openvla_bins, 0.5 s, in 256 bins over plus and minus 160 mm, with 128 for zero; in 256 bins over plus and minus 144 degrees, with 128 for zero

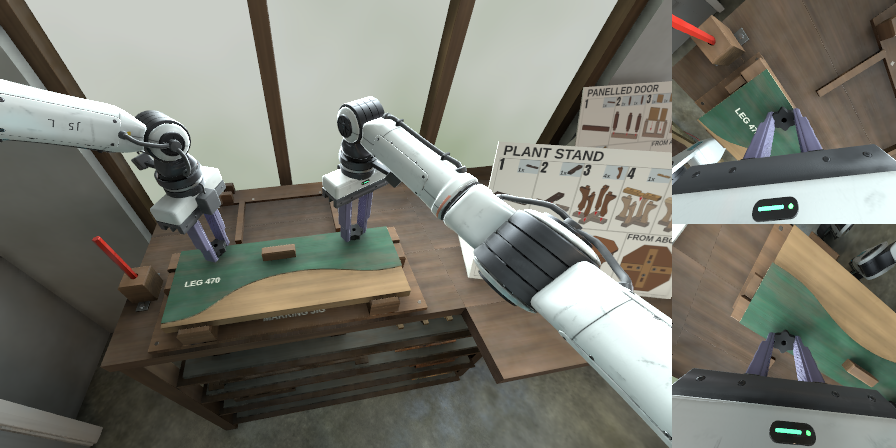R 40 15 625, 0 70 72, -82 41 -40, 35. L -255 51 590, 0 69 72, 27 -69 67, 35. Base. Head 6 46. Camera 547, 0 -70 -72

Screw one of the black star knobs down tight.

128 127 128 128 167 168 0 128 128 128 128 128 128 50 128 128 128 128 128
